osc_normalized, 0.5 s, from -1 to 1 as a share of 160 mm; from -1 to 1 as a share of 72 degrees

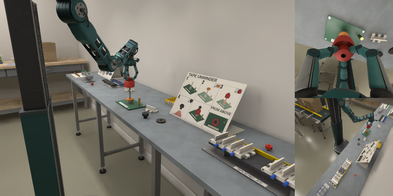R 433 376 200, -1 0 -100, 3 -100 0, 33, tips 0 -26 151, 21 12 151, -21 12 151. Base. Camera 55 -1075 517, 32 90 -30, 94 -33 0

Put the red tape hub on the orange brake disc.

[0.002, -0.008, -0.138, 0.000, 0.000, 0.000, 0.75, 0.000, 0.000, 0.000, 0.000, 0.000, 0.000, 0.000, 0.000, 0.000, 0.000, 0.000, 0.000]
